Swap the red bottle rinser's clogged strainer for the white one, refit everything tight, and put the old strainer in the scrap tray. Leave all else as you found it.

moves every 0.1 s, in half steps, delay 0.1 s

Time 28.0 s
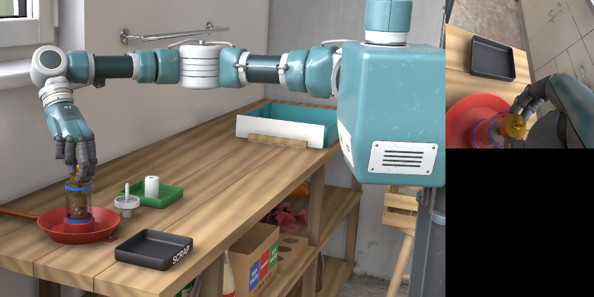C514 R433594557499600499562500422028t515524625i524567626m506566625r490543556l478542551e491544602

Rt501499499i500504500m500503500
Rt501496500i500506500m500506500r500499501l500499501
Rt501495500i500506500m500506500r500499502l500500503
Rt501495500r500498506l500499503
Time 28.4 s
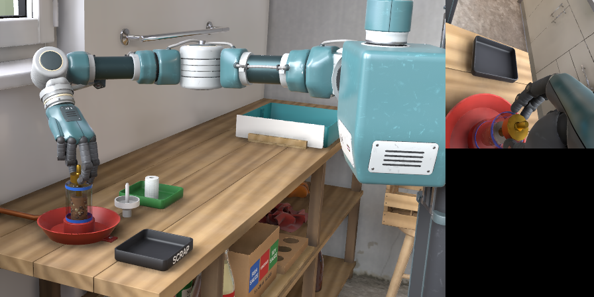C514 R433595558499600499563500422035t515521624i524572626m506570625r490543556l478542551e491544602

Rt500498500r500499504l501498506
R504500499r500499507
Rt500501500m500501500r500499505l500500503
Rr500499503l500500502
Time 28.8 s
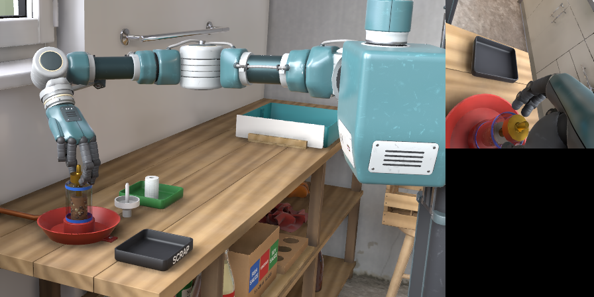C514 R433595558500600500563500422043t515517624i524576626m506575625r490541562l478539557e491544602

Rr500500502
hold
R503498497500512500500l501500501
R500498497500534500500
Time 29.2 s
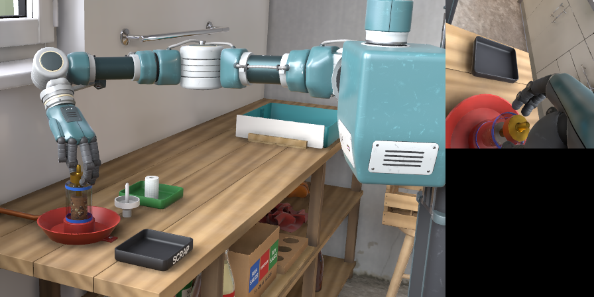C514 R433595558500600500562500422043t515518624i524576626m506575625r490540566l478539559e491544602

R500500500500564500500
R500500500500590500500e550500581
R500498500498604501500
R502496499498610504500
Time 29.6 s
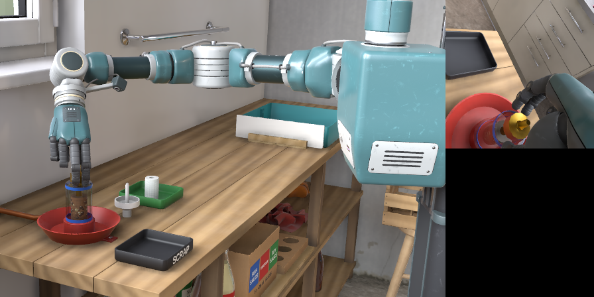C514 R433595558501600501516500401043t515518624i524576626m506575625r490541566l479539559e497545614

R502496496498604504500e555472566
R502494496497592503500
R502496496497582503500e531456529
R502498496498578501500
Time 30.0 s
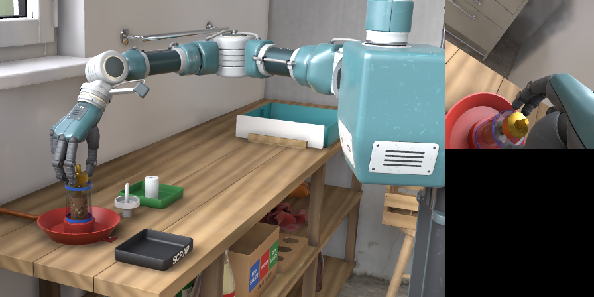C514 R433595558500600500448500415043t515518624i524576626m506575625r490541566l479539559e509540627

R502496496498576501500
R502498496498574501500
R503498497500578500500e490474488
R502498499498582501500
